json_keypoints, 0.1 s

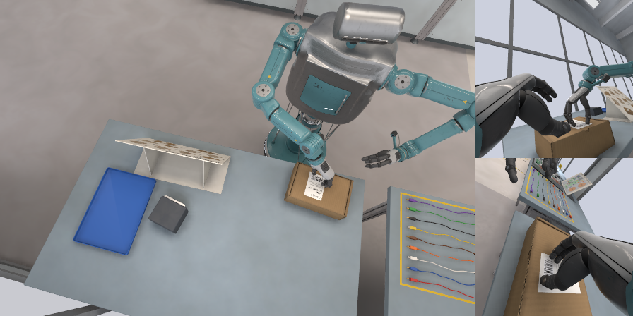R 490 142 953, 0 1 -100, 29 96 1, 40, tips 15 19 124, 21 74 125, 4 74 125. L 358 280 1025, 51 -77 -39, -64 -3 -77, 60, tips 15 -9 124, 22 -84 125, 4 -84 125. Base. Camera 1017 -21 2056, -36 -16 -92, -48 88 3
{"right": {"points": [489.8, 141.7, 1073.3, 481.2, 114.0, 953.1, 498.8, 170.9, 953.5], "thumb": [14.8, 19.2, 124.5], "index": [20.8, 73.7, 125.1], "middle": [4.2, 73.8, 124.7]}, "left": {"points": [296.7, 372.5, 1071.8, 332.3, 279.2, 994.3, 382.9, 281.5, 1055.7], "thumb": [15.4, -9.3, 124.1], "index": [21.5, -83.6, 125.1], "middle": [4.0, -84.1, 124.9]}, "base": [0.0, 0.0, 0.000]}

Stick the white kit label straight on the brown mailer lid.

{"right": {"points": [489.6, 141.7, 1078.3, 480.2, 112.7, 958.3, 498.1, 170.6, 958.2], "thumb": [15.6, 19.0, 124.6], "index": [21.0, 74.0, 125.2], "middle": [4.2, 74.2, 125.0]}, "left": {"points": [297.5, 372.8, 1071.0, 333.0, 279.4, 993.5, 383.8, 281.7, 1054.9], "thumb": [15.5, -9.9, 124.1], "index": [21.5, -83.8, 125.1], "middle": [4.0, -83.9, 124.9]}, "base": [0.1, 0.0, 0.000]}
